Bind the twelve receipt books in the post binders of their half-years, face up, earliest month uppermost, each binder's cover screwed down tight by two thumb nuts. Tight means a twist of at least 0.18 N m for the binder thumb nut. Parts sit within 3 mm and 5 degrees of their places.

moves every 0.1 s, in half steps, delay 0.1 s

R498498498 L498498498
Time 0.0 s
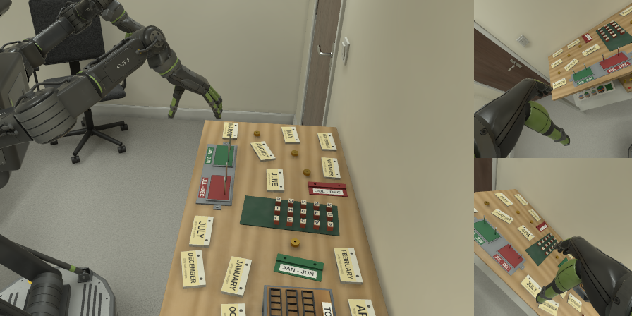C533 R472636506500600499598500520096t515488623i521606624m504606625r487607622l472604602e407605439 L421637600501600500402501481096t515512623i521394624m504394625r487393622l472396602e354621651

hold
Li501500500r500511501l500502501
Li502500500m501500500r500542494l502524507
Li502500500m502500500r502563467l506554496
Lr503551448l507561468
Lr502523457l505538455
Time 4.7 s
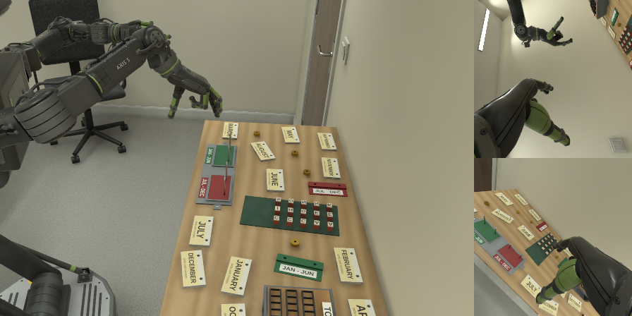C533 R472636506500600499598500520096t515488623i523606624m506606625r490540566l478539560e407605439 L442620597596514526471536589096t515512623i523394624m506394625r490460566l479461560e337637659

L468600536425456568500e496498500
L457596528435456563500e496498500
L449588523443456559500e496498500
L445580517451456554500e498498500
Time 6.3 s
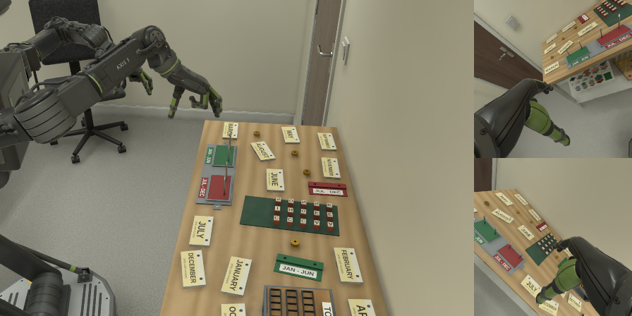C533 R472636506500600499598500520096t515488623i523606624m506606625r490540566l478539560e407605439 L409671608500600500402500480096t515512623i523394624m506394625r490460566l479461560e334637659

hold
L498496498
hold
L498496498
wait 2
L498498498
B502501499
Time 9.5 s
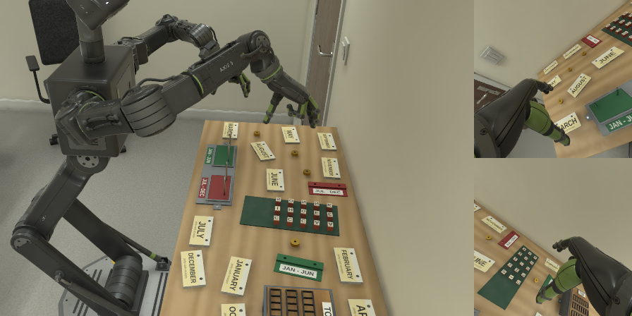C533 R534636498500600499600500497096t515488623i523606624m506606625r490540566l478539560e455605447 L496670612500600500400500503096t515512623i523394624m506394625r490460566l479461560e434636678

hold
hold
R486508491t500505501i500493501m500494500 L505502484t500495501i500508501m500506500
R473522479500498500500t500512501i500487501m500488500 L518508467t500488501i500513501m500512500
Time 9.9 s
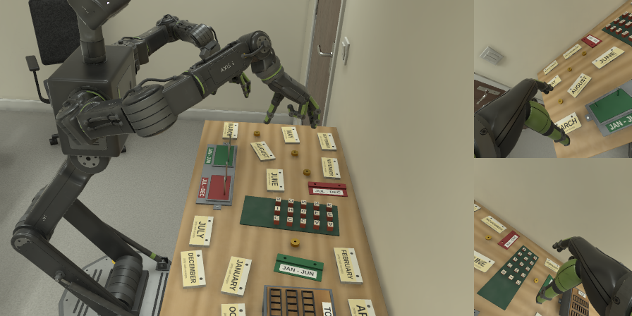C533 R534636498500600499600500497096t515488623i523605624m506606625r490540566l478539560e456605447 L496670612500600500400500503096t515512623i523395624m506394625r490460566l479461560e434636678

R454544462500494500500t500508501i501493501m500488500 L537518438t500492501i501507501m500512500
R437562447500492500500t500506500i501496500m500495500 L552524413t500494500i501505500m500505500
R425572438502492500500 L561530397t500496501i500502500m500501500
R419576434502492502500t500512501i499493500m500496500r500500498l501500498 L563532393t500482501i499509500m500507500r500500498l500500498e602506417
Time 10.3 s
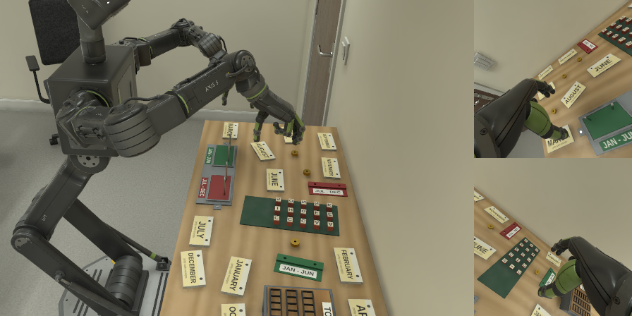C533 R524647489500600499600500501081t515498624i524595626m506595625r490540566l478539560e448611437 L505675597499600500400499503081t515502624i524406626m506406625r490460566l479461560e449637671

R417576436500492502500t500502500i500498500m500498500r500500499l501500499 L563532395t500493501i500502500m500504500r500500499l500500499
R417576438500492500500t500512501i500495501m500493500r500500499l500500499 L563530397t501483499i500507500m500510499r500500498l500500498
R419576440500492500500t500497500i500502500m501500500r500500501l500500501 L563532397t500508499i500496500m500497500r500500501l501500501
R419576438500492500500m500501500 L565532397
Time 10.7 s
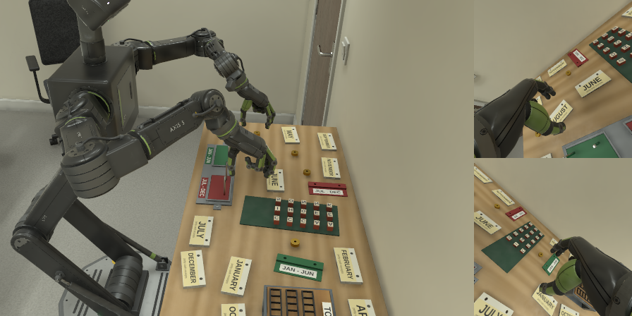C533 R507664475501600500600499507068t515507625i524590626m506590625r490540565l479539559e430624422 L519682574499600500400499503059t516487625i524413626m506413625r490460565l478461558e469640651

R419576438500492500500t500494499 L563538401
R419578440500492502500 L560544407500498496500e539520398
R425578446500492502500 L548552424e526524415
R436578453500494500500 L539562440e516530427
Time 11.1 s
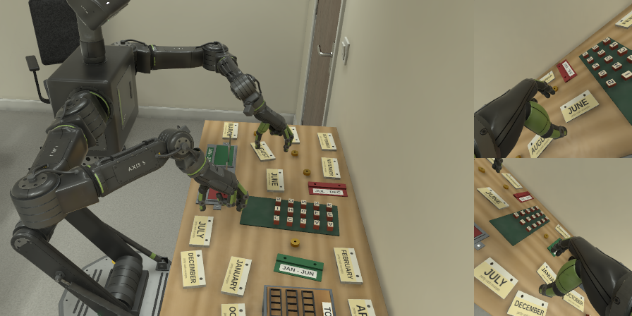C533 R490681462500600500599500513075t515502624i524592626m506592625r490540566l479539560e406638416 L532691553499600501400499502076t515498625i523408626m506407625r490460566l479461560e480644629

R448582462500496500500e420538508 L528572461e507538448
R459580472500496500500 L519570477e500540466
R471578481 L508560492e497532484
R481574489 L502544500
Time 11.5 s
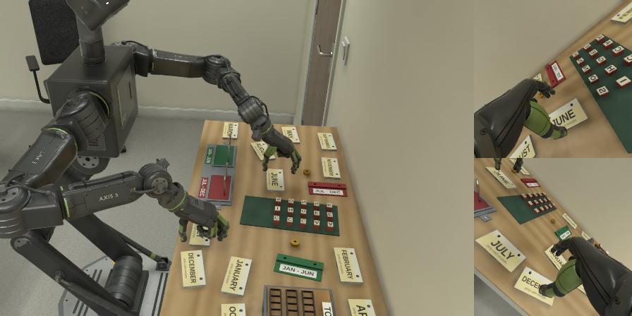C533 R480699454500600500599500517076t515502624i523593626m506592625r490540566l479539560e389646417 L538706545500600500400500502076t515498625i523407626m506407625r490460566l479461560e482651617

R490560494 L500522504
R494542498
R498522502 L498498502
hold
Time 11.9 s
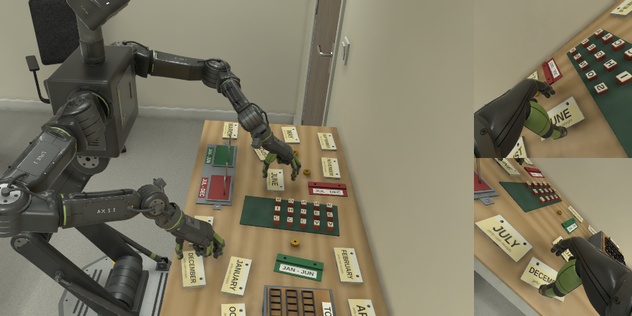C533 R478711453500600500599500516076t515502624i524593626m506592625r490540566l479539560e387646417 L538711544500600500400500502076t515498625i523407626m506407625r490460566l479461560e482654616

R498498502
hold
R498496502500498500500
hold
L498498504
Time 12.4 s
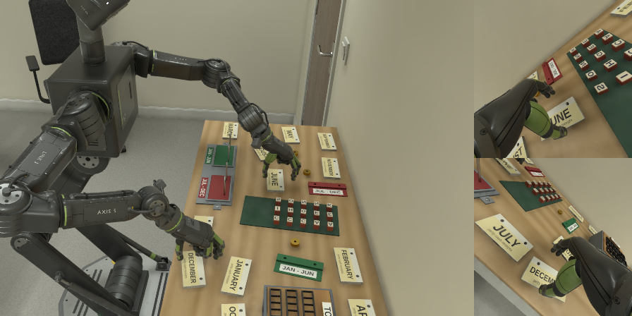C533 R478711453500600500599500517076t515502624i524593626m506592625r490540566l479539560e387645417 L538711545500600500400500502076t515498625i523407626m506407625r490460566l479461560e482654616

L498498506
R498498502
hold
hold
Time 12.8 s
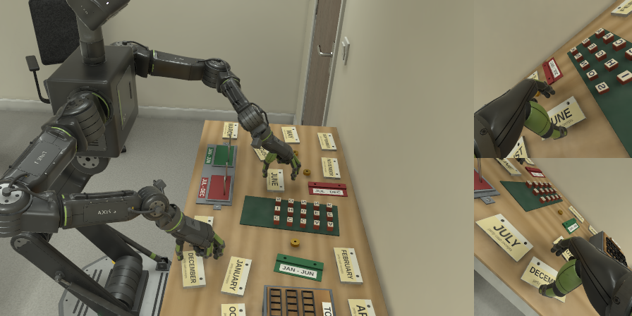C533 R478711453500600500598500517076t515502624i524593626m506592625r490540566l479539560e387645417 L538711545500600500400500502076t515498625i523407626m506407625r490460566l479461560e482654616

R490508496500502500500t500501500i500499500m500499500 L494510500t500498500m500501500
R482518493 L490522498500502500500t500491500i500504500m500505499r500500498l500500499
R482528493 L488530499t500497500i500501500m500502500r500500499l500501500
R488530497 L492530500t500502500m501500500r500500501
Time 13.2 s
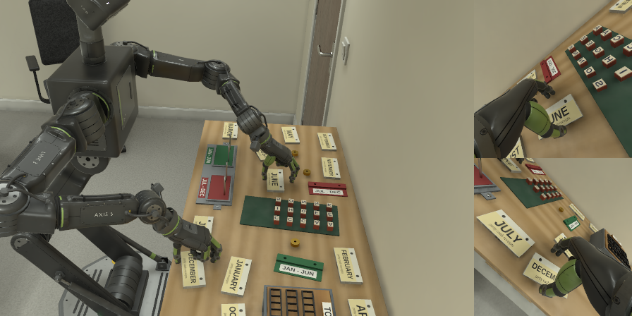C533 R476714452500600500599500516075t515502624i523592626m506591625r490540566l479539560e386646417 L537714545500600500400500503069t515494625i523409626m506410625r490460565l479461559e482656616

R494528500e512492497 L496528502498500500500r500500501l500500501
R496524502e514486495 L498522502
L496524502m500498501
R494524500m501502501 Lt500503500
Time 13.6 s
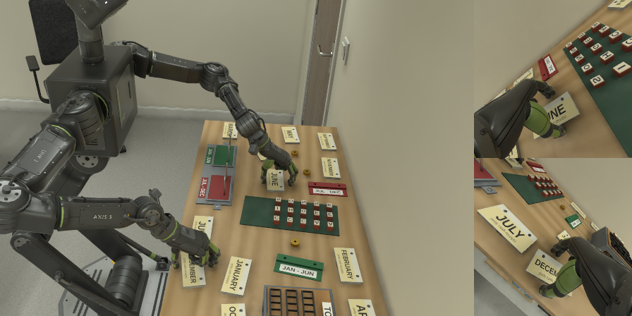C533 R476717452501600500599499517075t514501624i523592626m505590625r490540566l479539560e387644417 L537717545501600499400501503071t515496625i523409626m507410625r490460566l479461560e481658616

Lm500497501
Rt502501501 Lt500504500m500497501
Rt502508501i500495500m501494501 Lt501509500i500496500m500492501
R494522498500502502500t502514501i500489500m501488501 L496516502t501510499m500491501
Ri500489500 L496506502t501511499m500490501
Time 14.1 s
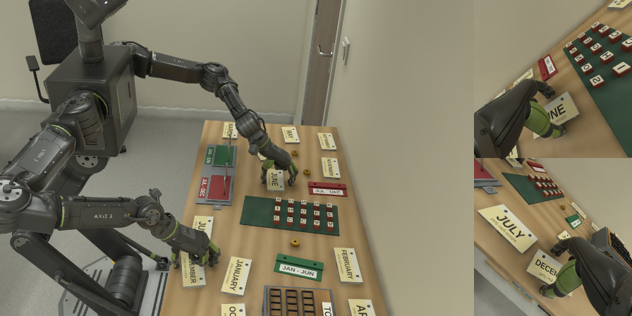C533 R476717452501600500599499517075t514501624i523591626m506591625r490540566l479539560e388644417 L537717545501600499400501503072t515495625i523408626m506410625r490460566l479461560e481658616

Rt501513501i500489500m500488501 L500486502t500504499m500491501
Rt502513500i500495500m500488500 L502468502t500499500
Ri500495500 L502464500t500497501m500501500e504478504
R492522496t502500500i500495500m500495500 L500476500m500504500e504480502
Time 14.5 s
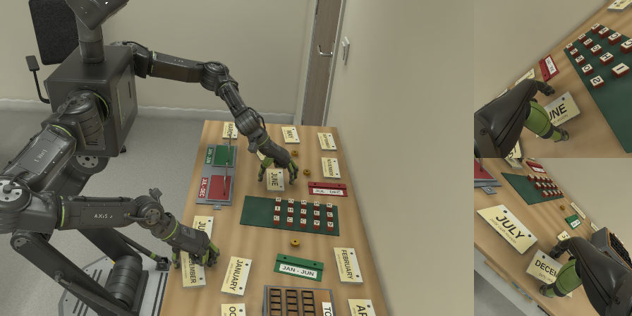C533 R476717452502600499599499516065t513502624i524581626m506585625r490540566l479539560e387644417 L536714545500600500400500503088t515505624i523405626m506400626r490460566l479461560e481657616

Rm500495500 L500488500m500504500
Lm500503500
R490522496t501507501i500498500m500499500
Rt502513500i500496499m499497499r500500498l500500498
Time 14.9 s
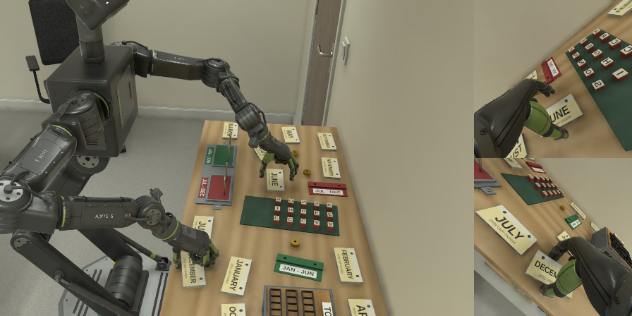C533 R476717452501600500599499516060t514503624i524579626m507577625r490540566l479539560e387644417 L536711545500600500400500503083t515502625i523405626m506404626r490460566l479461560e482654617

Rt502519500i499494499m499495499r500500497l501500497
hold
Rt502518499i499491499m500496499r500500497l501501497 L502500498
Rt502518499m500496499r500500497
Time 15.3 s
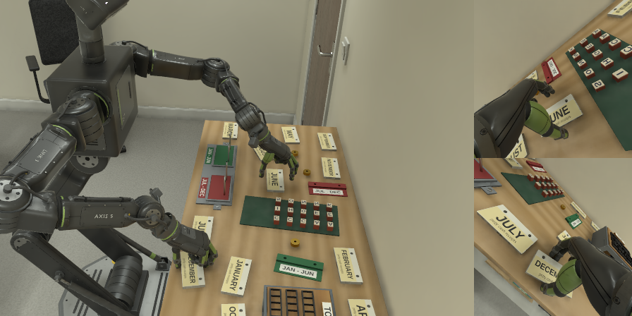C533 R476717452500600500599500516056t513506624i523579625m506574624r490540564l479539557e387644417 L536711545500600500400500503083t516502625i523405626m506405626r490460566l479461560e482654617

hold
Rt502518499i500494500m500495499r500500497l500500498
hold
hold
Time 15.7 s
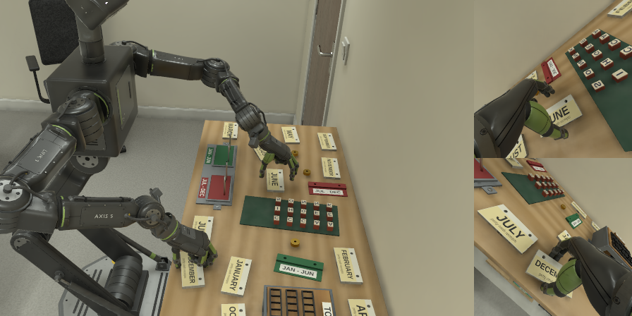C533 R476717452500600500599500516053t514507624i523575625m506574624r490540560l479540554e387644417 L536711544500600500400500503083t516502625i523405626m506405626r490460566l479461560e482654616

Rt502518499i500494500m500494499r500501497l500501498 L500510500t499497500i500503500m500504500
L500520500
L500526500i500503500
Rt502519499i500494499r500501499l500501499 L500526500t500498500
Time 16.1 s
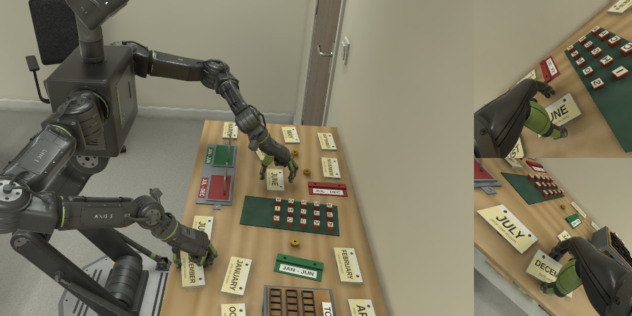C533 R476717452501600500599499516052t514507624i523575625m506574624r490541557l478541552e387644417 L536714544500600500400500503077t515500625i523407626m506408626r490460566l479461560e482656616

L500524500t501500500i501500500m500501500
L502520500t500495500i500502500m500504499r500500498l500500498
Rr499502499 L500514500t500501500i500499500m500501500r500499500l501500500
Lt500494500i500503500m500502500r500500499l500500499
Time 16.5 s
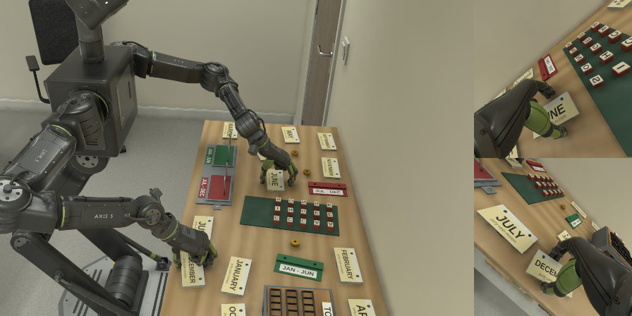C533 R476717452500600500599500516052t514508624i524575625m506574624r490542556l478542551e387644417 L537717544501600499400501503075t515499625i524409626m506410625r490460565l478461559e481658616

Lt500488500i500506500m500505500r500500497l501500497
Lt501486500i500507500m500506500l501500497
Lt501485500i500507500m500508500r500500497
Lt501486500i500507500m500507500r500500497l501500498
L500512502t501486500i499508500m500507500l500500498
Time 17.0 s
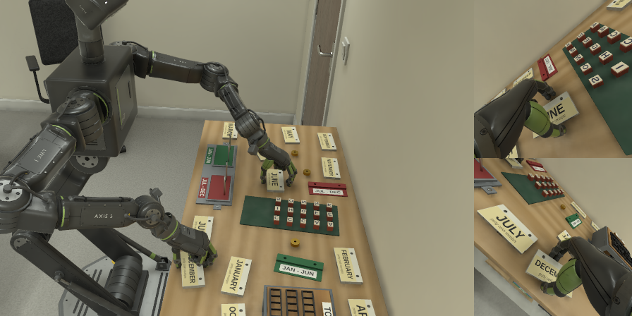C533 R476717452500600500599500516052t514508624i524575625m506574624r490543556l478542551e388644417 L536717544500600499400500503065t515494625i524413626m506415625r490460562l479461556e481658616

Lt501486499i499508500m500506500r500500497l500500498
L502514502502498500500t501486498i500508499m500506499r500499497l500500498
L502512502t501486498i500508499m500507499l500499498
Lt501486498i500507499m500509498r500499498l500499498
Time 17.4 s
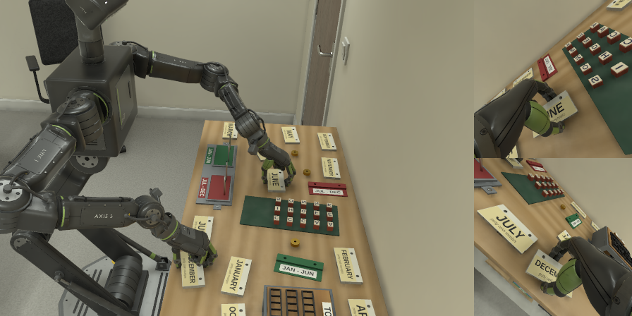C533 R476717452500600500599500516052t514508624i524575625m506574624r490543556l478542551e388644417 L536717544500600499400500503053t515488625i523419625m506420625r490460559l479461554e481658615

L500512502t501485499m500509499
Li500506500m500509499r499499499l500499499
hold
L500508502
L500498502t500485498r500499499l500499499
L498480502
L498448502
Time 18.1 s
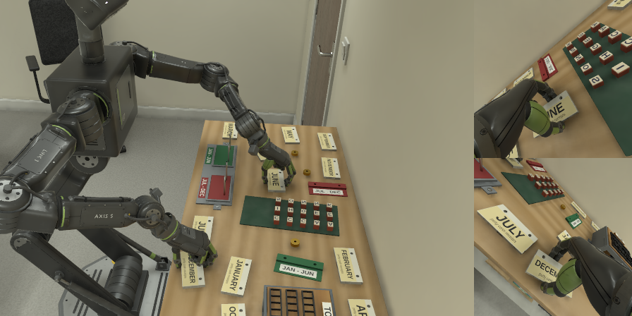C533 R476717452500600500599500516052t514508624i524575625m506574624r490543556l478542551e387644417 L536717544500600500400500502051t515487625i524421625m506421625r490458557l478459551e481658615

L494420504e507454514
L483410515
L467412528
L448430545
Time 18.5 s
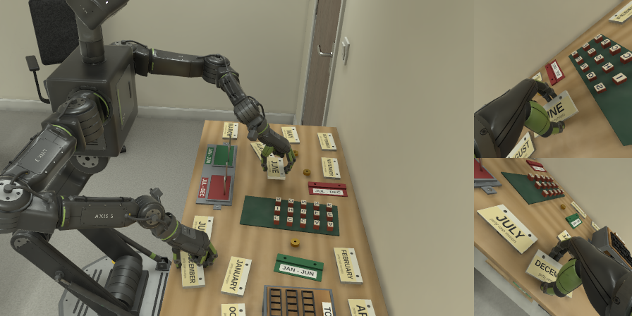C533 R476717452500600500599500516052t514507624i524574624m506574624r490543556l478542551e387644417 L534702546500600500400500502051t515487624i524421625m506421625r490458556l478458551e482650619

L433448559500502502500
L419470570e474482581
L413486572e468488582
L411498572e462496580
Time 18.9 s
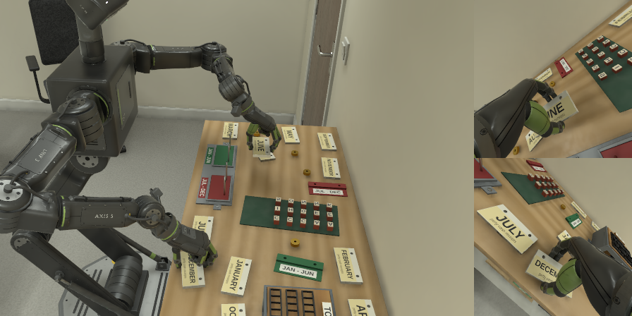C533 R476717452500600500599500516052t514507624i524574624m506574624r490543556l478542551e387644417 L521691557501600500400501503051t515487624i524421625m506421625r490458556l478458551e478645634

L413502572500502502500e456500576
L419506568e453502570
L429512558e457502560
L450514540e466506544
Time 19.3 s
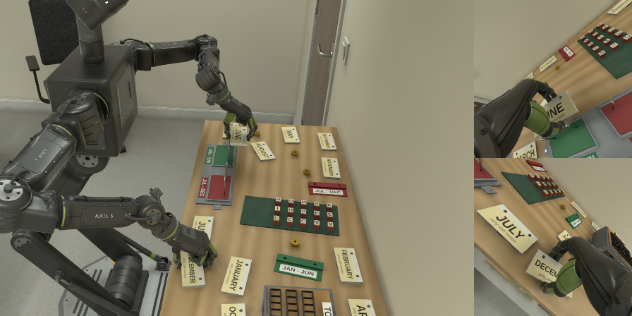C533 R476717452500600500599500516052t514508624i524574625m506574624r490543556l478542551e387644417 L502691573501600500400501504051t515487624i524421625m506421625r490458556l478458551e469645650

L471516523
hold
L498506502m500510497r500499500
hold
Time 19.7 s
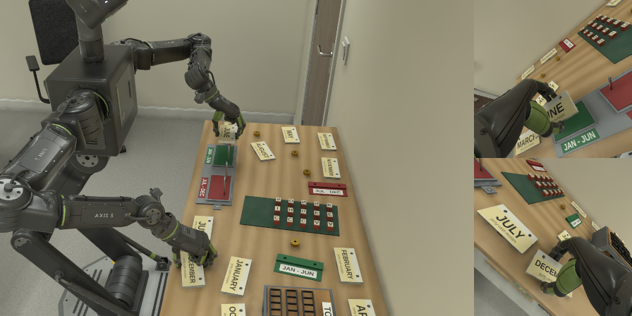C533 R476717452500600500599500516052t514508624i524574625m506574624r490543556l478542551e388643417 L495693579500600500400500504051t515487624i524421625m506421625r490458556l478458551e464646657

hold
hold
hold
L504500498
hold
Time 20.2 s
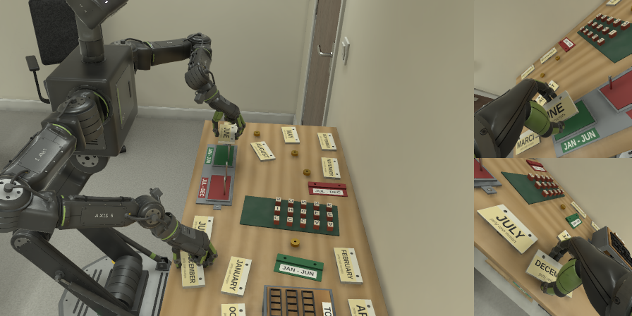C533 R476717452500600500599500516052t514508624i524574625m506574624r490543556l478542551e388643417 L495694579500600500400500504051t515488624i524421625m506422625r490457556l478458551e464646657

L504500498
hold
hold
hold
L496502496502502498500
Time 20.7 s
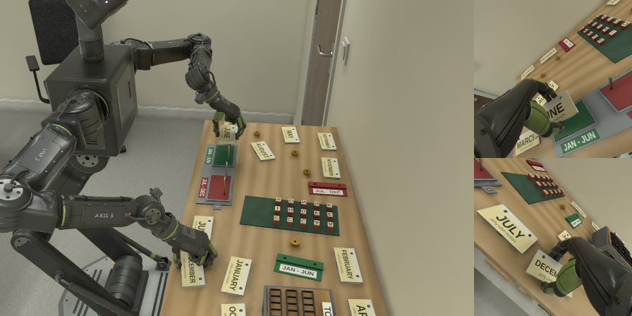C533 R476717452500600500599500516052t514508624i524574625m506574624r490543556l478542551e388643417 L495694579500600500400500504051t515488624i524421625m506422625r490457556l478458551e464646657

L492506496
L490508494502504498500
L492508494
L496512496
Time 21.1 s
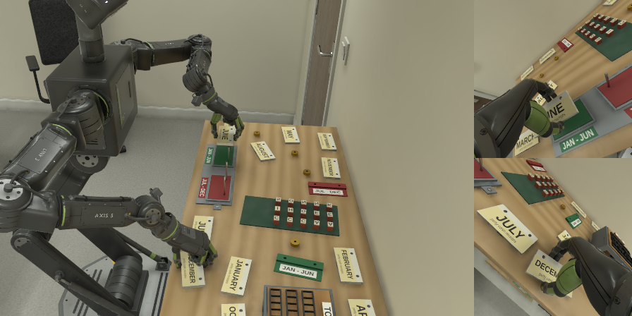C533 R476717452500600500599500516052t514508624i524574625m506574624r490543556l478542551e388643417 L493695578502600501400502506051t515488624i524421625m506422625r490457556l478458551e465647656

L500514498
L502510500
hold
hold
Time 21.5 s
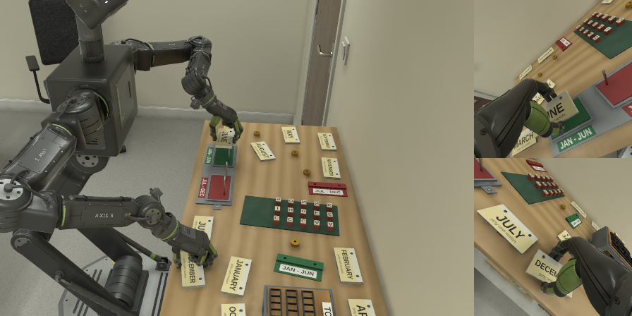C533 R476717452500600500599500516052t514508624i524574625m506574624r490543556l478542551e388643417 L493698578502600501400502506051t515488624i524421625m506422625r490457556l478458551e465648656

L502500498
L502502498
L502512498
L500526500
L500542500
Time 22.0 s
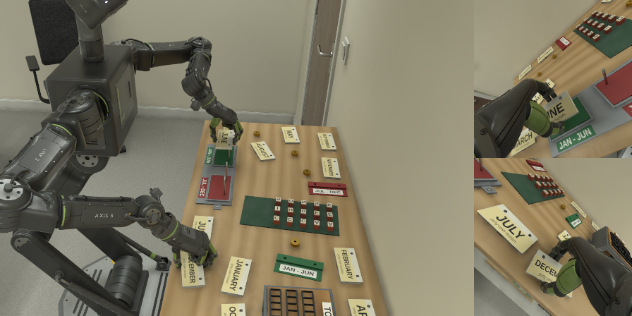C533 R476717452500600500599500516052t514508624i524575625m506574624r490543556l478542551e388643417 L493699578502600501400502506051t515488624i524421625m506422625r490457556l478458551e464649656

L500556500500500500500
L502556498
L500550498e496524500
L502538498e500512498
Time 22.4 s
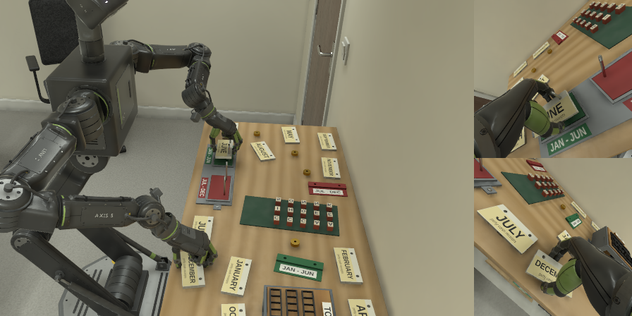C533 R476717452500600500599500516052t514508624i524574625m506574624r490543556l478542551e388643417 L493710578502600501400502506051t515488624i524421625m506422625r490457556l478458551e463655656

L502522500
L502510498
L500506500
hold
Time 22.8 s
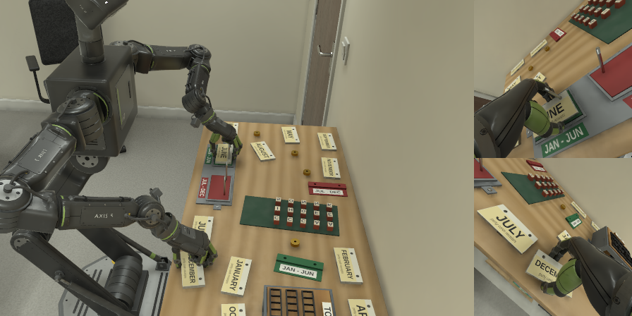C533 R476717452500600500599500516052t514508624i524575625m506574624r490543556l478542551e388644417 L493714578502600501400502506051t514488624i524421625m506422625r490457556l478458551e463657656

Lt502484498
R494518496 Lt502488500i499504500m500507499
R494506496 Lt500496500i500501500m500502500
R496486498 Lt500501500i500499500m500499500
R498448502 L500504500t500503500i500497500m500497500
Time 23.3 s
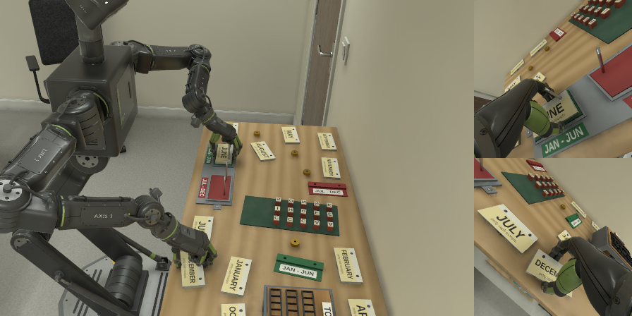C533 R475717452500600500599500516051t514509624i524576625m506575625r490543556l478542551e387644417 L493714578502600501400502506052t515488624i524421626m506422625r490457556l478458551e463657656

R502412510i499492499m500491498 L498500502t500505500i500495500m500495500
R503400528e490506502 L498488504t501510500i500489500m500489500r500502503l501502504
R504406550500498500500e514506497 L498470504t501507500i500491500r500503504l500501503
R508424578500496500500 L500440510t501503500r500501505l501502506
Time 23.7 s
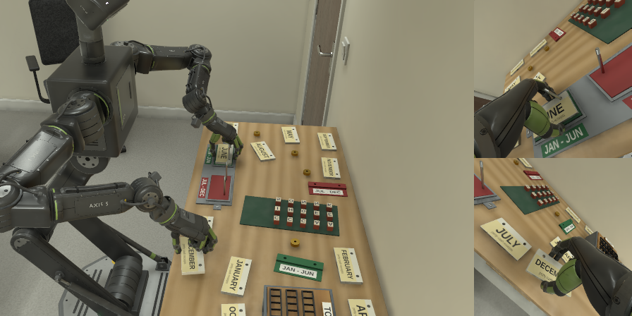C533 R475703454500600500599500516051t515509624i524576625m506575625r490543556l478542551e383644418 L493713578502600501400502506064t514494624i524415626m506416625r490457557l478459551e463656656

R513448597500496500500 L501418520r500501503l500501503
R527472609500496500500 L502410542t500499500l500500503
R538490614500496500500 L501418564500498502500r500500502l500500502
R540498622500494502500 L502436588r500500502
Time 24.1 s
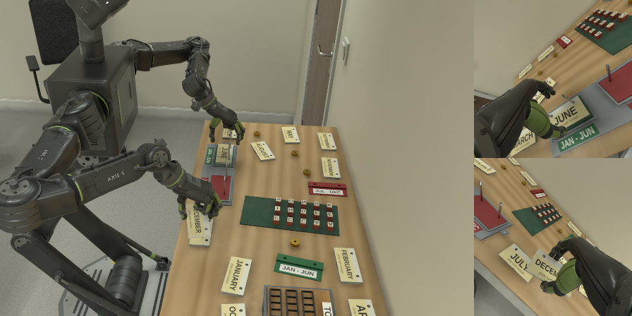C533 R479691472500600500598500518051t515509624i524576625m506575625r490543556l478542551e399641416 L493698582502600501400502506073t515497624i524410626m506410625r490460562l478461557e461648660

R534498630t500516498 L503454606498498502500r500500502l501500502
R521498635500496500500e667464558 L502470618r500500502
R505498638500494498500e658468578 L502478620r500500502
R489498635e645478591 L500484616500498502500r500500502l500501501
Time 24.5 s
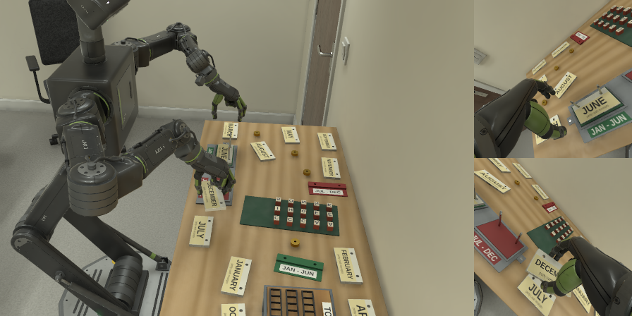C533 R487691499500600500598500522051t514509624i524575625m506575625r490543556l478542551e435633423 L494687603501600500400501505073t515497624i524409626m506410625r490460564l479460559e439642676

R480500629502496500500e629486606 L501486606
R486500623502494500500e612492617 L502488576500498500500
R498498620e596490623 L500490548
R506498622500496500500 L499496520
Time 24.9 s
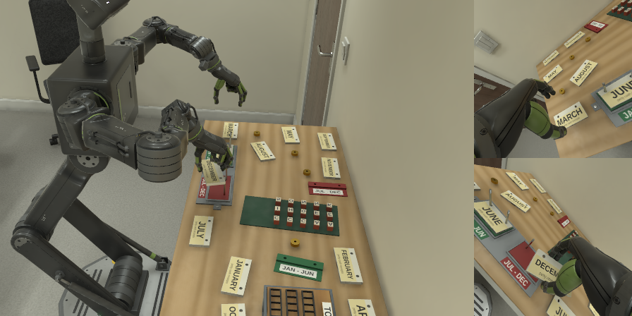C533 R485691527501600500597499525051t514509624i524575625m506575625r490543556l478542551e463630445 L495685625500600500400500504073t515497624i524409626m506410625r490460566l478461560e418639683

R510498622500494500500
R510498622 L498498498
R510500618502496500500e536504618
R509502610502494500500e523504609
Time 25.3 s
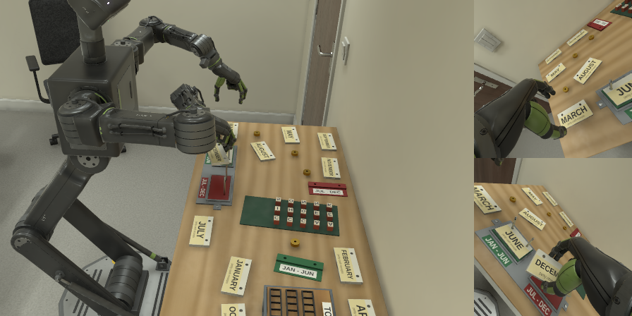C533 R487691554500600499596500528051t514509624i524575625m506575625r490543556l478542551e477630472 L495684628500600500400500503073t515497624i524409626m506410625r490460566l478461560e416640683

R509504598e513504599
R505508570
R502508540500498498500
R501504514
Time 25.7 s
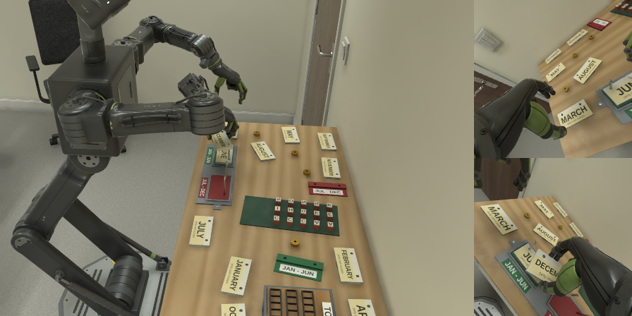C533 R489692575499600500595501530051t514509624i524575625m506575625r490543556l478542551e481631493 L495685628500600500400500503073t515497624i524409626m506410625r490460566l478461560e416639683

R500500502
hold
hold
hold
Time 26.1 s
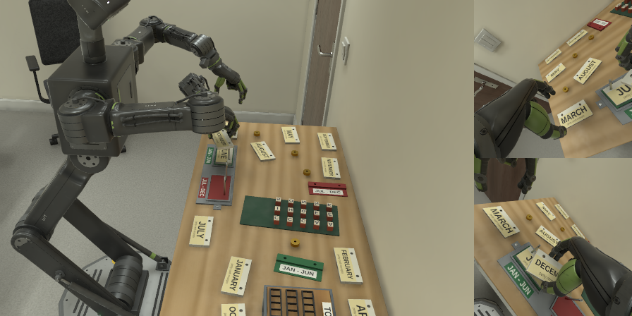C533 R490693577500600499595500531051t514509624i524575625m506575625r490543556l478542551e481631495 L495684628500600500400500504073t515497624i524409626m506410625r490460566l478461560e416639683

hold
R496498496 L496496498
R496496496 L494496498
hold
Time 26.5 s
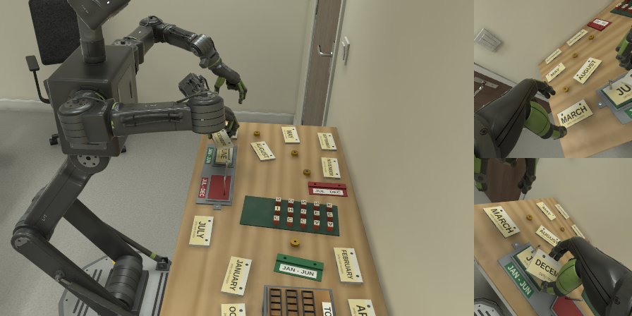C533 R489693577500600500595500531051t514509624i524575625m506575625r490543556l478542551e481631495 L495684628500600500400500503073t515497624i524409626m506410625r490460566l478461560e416639683

hold
hold
B500500497
B500500485
B501500468
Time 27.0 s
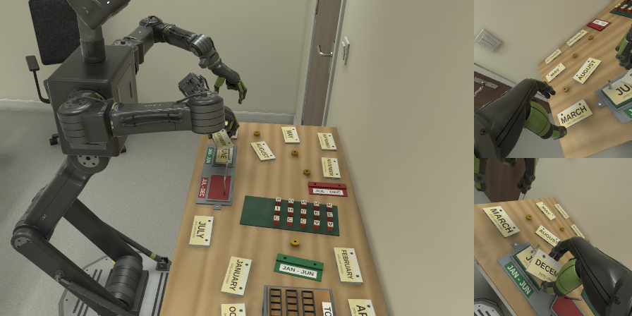C533 R490693576500600499595500530051t514509624i524575625m506575625r490543556l478542551e481631495 L495684628500600500400500504073t515497624i524409626m506410625r490460566l478461560e416639683

R498498496 B501499451
B501499440
B501499434
B502500433
